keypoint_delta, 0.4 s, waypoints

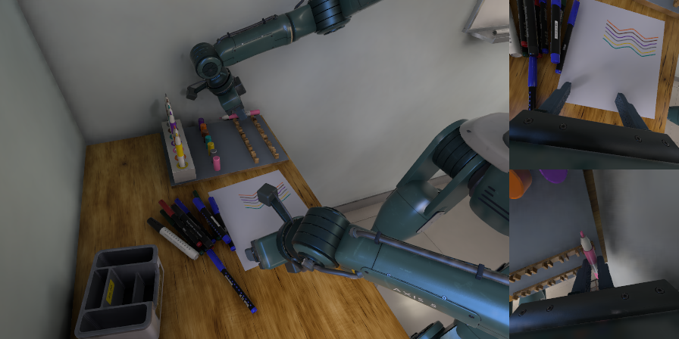R -22 457 699, 37 87 33, -32 -21 92, 12. L 49 485 290, -22 86 46, 90 0 43, 80. Base. Camera 501, 2 70 72, 100 -4 0

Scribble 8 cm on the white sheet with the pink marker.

R520467472515497443534509424 L501506500500502499501502499 B500500500
